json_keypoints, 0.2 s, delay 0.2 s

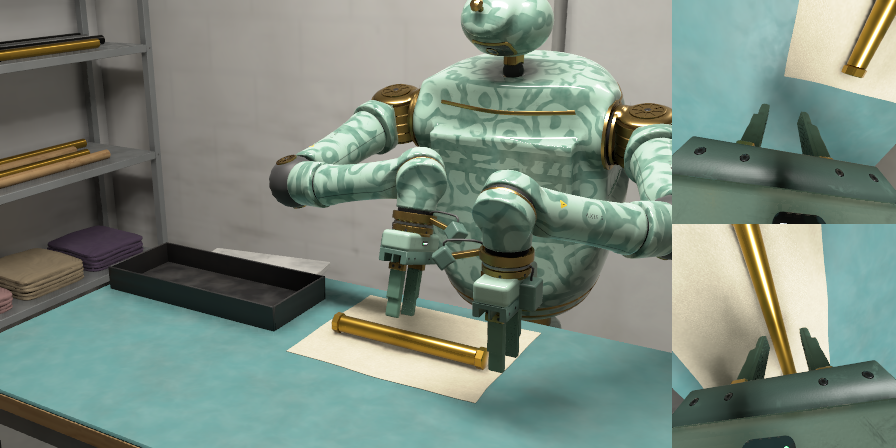R 519 -13 65, 31 0 -95, 95 -1 31, 43. L 618 195 81, -1 2 -100, -100 0 1, 40. Camera 1604 558 604, -80 -51 -31, -53 85 -2
{"right": {"points": [482.7, -13.9, 179.7, 489.5, -13.2, 55.8, 549.4, -13.6, 75.1]}, "left": {"points": [619.1, 192.6, 201.3, 588.3, 194.9, 81.5, 648.3, 194.7, 81.1]}}

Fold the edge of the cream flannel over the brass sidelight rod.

{"right": {"points": [576.2, -77.8, 180.8, 558.4, -77.9, 58.4, 618.0, -78.1, 64.4]}, "left": {"points": [618.2, 127.2, 185.1, 587.4, 129.6, 65.3, 647.4, 129.4, 64.9]}}
